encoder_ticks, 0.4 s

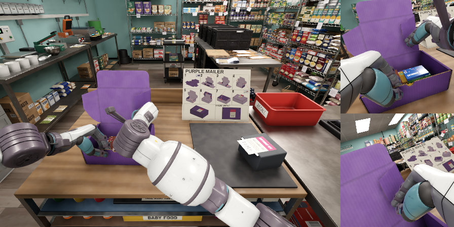R joints 74 9 -56 103 -21 -83 117, 833 137 140, 73 46 -51, 63 -73 25, 0, tips 14 53 149, 28 60 154, 9 55 84. L joints 82 75 -64 125 50 -40 66, 678 243 72, 17 -42 -89, -98 2 -19, 0, tips 23 -51 152, 30 -68 154, 6 -67 154. Torso joints 436. Base. Head 0 31. Camera 225 0 513, 85 0 -52, 0 -100 0
2885,2151,1415,3225,1804,1098,3381,0,14,53,149,28,60,154,9,55,84,2986,2897,1317,3465,2620,1589,2803,0,23,-51,152,30,-68,154,6,-67,154,436,0,0,2048,2048,2405

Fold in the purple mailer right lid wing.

2878,2213,1414,3365,1941,1054,3282,0,19,50,150,29,66,156,9,55,85,2992,2897,1317,3465,2632,1581,2799,0,23,-50,152,31,-68,154,7,-67,155,435,0,0,2048,2048,2406
